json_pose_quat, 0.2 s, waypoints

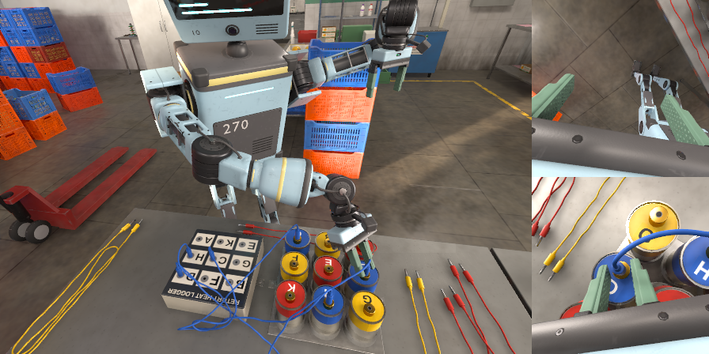R 657 44 150, 56 7 -83, 13 -99 0, 26. L 329 376 439, 1 0 -100, 0 -100 0, 110. Base. Camera 904 -326 710, -74 35 -58, 45 89 -4
{"right": {"position": [0.657, 0.044, 0.150], "rotation": [0.017, -0.954, -0.062, -0.293], "gripper": 0.026}, "left": {"position": [0.329, 0.376, 0.439], "rotation": [0.002, 1.000, 0.000, 0.003], "gripper": 0.110}, "base": [0.000, 0.000, 0.000]}

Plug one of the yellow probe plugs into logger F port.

{"right": {"position": [0.603, 0.025, 0.221], "rotation": [0.012, -0.955, -0.062, -0.290]}, "left": {"position": [0.328, 0.376, 0.438], "rotation": [0.000, 1.000, 0.000, 0.000]}, "base": [-0.001, 0.000, 0.000]}
